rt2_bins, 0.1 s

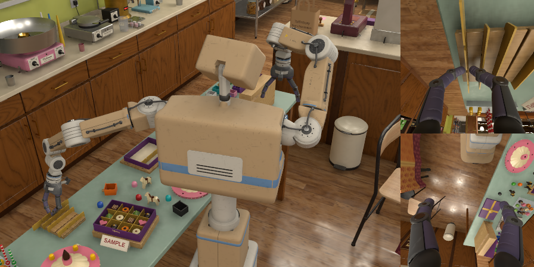R 385 -139 442, 0 0 -100, 0 100 0, 126, tips 0 -74 146, 0 74 147. L -124 730 37, -29 13 -95, -26 -96 -5, 7, tips 0 12 145, 0 -12 146. Base. Camera -1256 -324 1298, 80 26 -54, 30 -95 -3

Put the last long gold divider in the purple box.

0 128 128 128 128 128 128 0 128 128 128 128 128 128 128 128 128 128 128 128 254 128 128 128 128 128 128 128 128 128
